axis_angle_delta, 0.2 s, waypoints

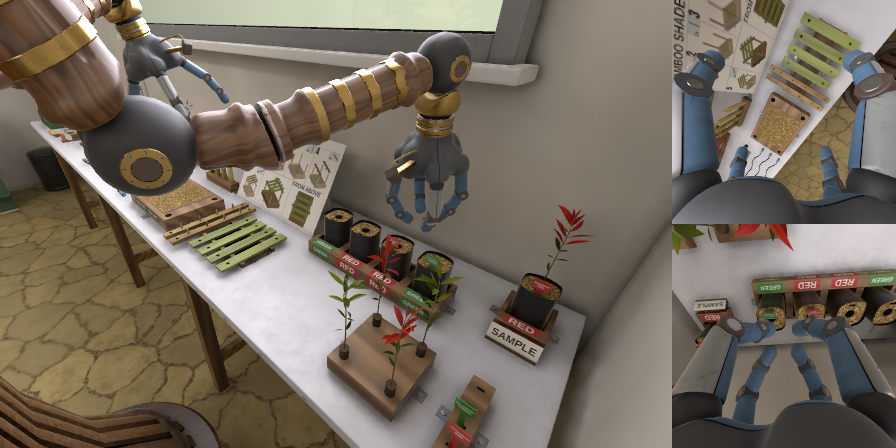R 697 -402 243, 17 1 -99, 74 65 14, 39, tips 0 -29 179, 29 0 179, 0 29 179, -29 0 179. L 519 203 367, 32 -3 -95, -31 -95 -8, 195, tips 0 110 179, 110 0 179, 0 -110 179, -110 0 179. Base. Camera 157 -636 561, 64 56 -53, 67 -74 2

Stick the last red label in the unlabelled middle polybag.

right position: -1.4 -4.7 2.4; rotation: -0.75 -0.66 0.00 7.2; gripper: 4.0; thumb: 0.0 -0.1 -0.1; index: 0.0 0.0 0.0; middle: 0.0 0.1 0.0; ring: 0.0 0.0 0.0
left position: 0.1 0.0 0.0
base: 0.0 0.0 0.0
